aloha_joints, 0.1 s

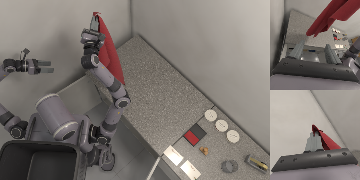R joints 147 24 -68 56 60 -75 -124, 464 -235 1707, 100 3 8, 6 -89 -45, 3. L joints 126 51 -81 104 -50 61 19, 399 88 1357, 30 -79 -53, -77 -53 35, 66. Torso joints 417. Camera -214 -472 2509, 39 4 -92, 6 -100 -1
[2.200, 0.883, -1.407, 1.808, -0.877, 1.057, 0.337, 0.70, 2.568, 0.427, -1.180, 0.977, 1.054, -1.305, -2.171, 0.03, 0.417]

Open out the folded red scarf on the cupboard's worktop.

[2.201, 0.884, -1.406, 1.808, -0.876, 1.057, 0.337, 0.70, 2.569, 0.428, -1.180, 0.978, 1.053, -1.304, -2.172, 0.00, 0.417]
